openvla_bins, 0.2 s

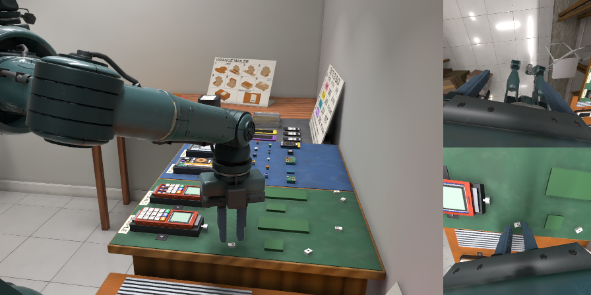R 18 162 718, 0 94 35, 98 -7 17, 22. L -560 -211 1042, 0 94 34, 88 16 -44, 110. Base. Camera 428, 0 -94 -34

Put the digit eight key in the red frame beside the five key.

128 132 129 128 130 129 50 128 128 128 128 128 128 255 128 128 128
